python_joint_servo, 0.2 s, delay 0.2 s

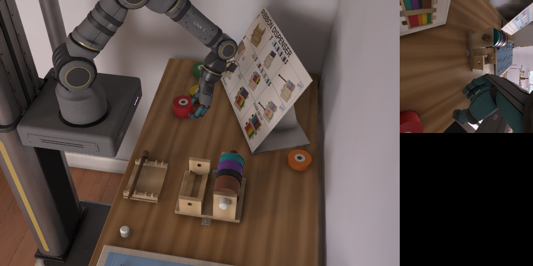R joints -31 34 -8 102 -9 72 91, 359 120 99, -57 19 -80, 19 -91 -36, 36, tips 13 15 104, 18 64 105, 3 64 106. Torso joints 574. Base. Camera 568 -908 1024, -13 70 -70, 98 18 0
arm.servo_j([-0.547, 0.602, -0.135, 1.787, -0.158, 1.260, 1.595])
arm.gripper.move(0.036)
arm.move_thumb(0.013, 0.015, 0.104)
arm.move_index(0.018, 0.064, 0.105)
arm.move_middle(0.003, 0.064, 0.106)
torso.move(0.574)
base.move(0.000, 0.000, 0.000)

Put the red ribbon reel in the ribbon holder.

arm.servo_j([-0.543, 0.597, -0.137, 1.794, -0.158, 1.257, 1.590])
arm.move_thumb(0.013, 0.015, 0.105)
arm.move_middle(0.003, 0.065, 0.106)
base.move(0.008, 0.040, 0.000)
